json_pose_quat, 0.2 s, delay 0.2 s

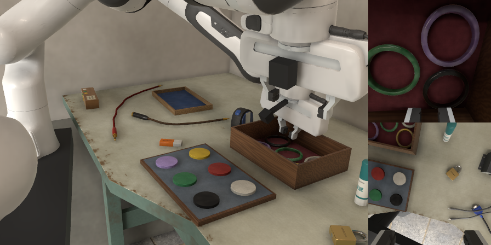R 554 -253 1054, 13 11 -98, 45 -89 -4, 80. L 735 60 847, -3 9 -100, -31 95 10, 19. Camera 247 -740 1248, 23 89 -39, 97 -25 -1
{"right": {"position": [0.554, -0.253, 1.054], "rotation": [0.039, -0.969, -0.231, -0.078], "gripper": 0.080}, "left": {"position": [0.735, 0.060, 0.847], "rotation": [0.009, 0.156, -0.987, -0.047], "gripper": 0.019}}

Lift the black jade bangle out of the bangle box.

{"left": {"position": [0.736, 0.060, 0.824], "rotation": [0.008, 0.155, -0.987, -0.046]}}
